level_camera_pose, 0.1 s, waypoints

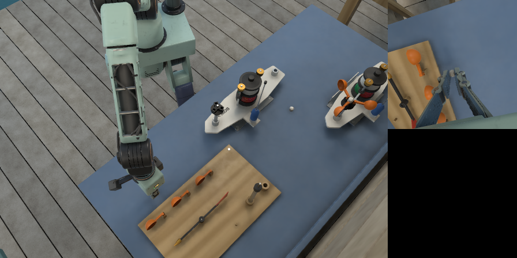R -126 948 291, 1 100 0, -68 1 74, 13. Base. Camera 1004, 0 88 47, 100 0 0
R468737323501600500432501574013 B500500500

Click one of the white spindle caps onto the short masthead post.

R476720330500600499431501573000 B500499500
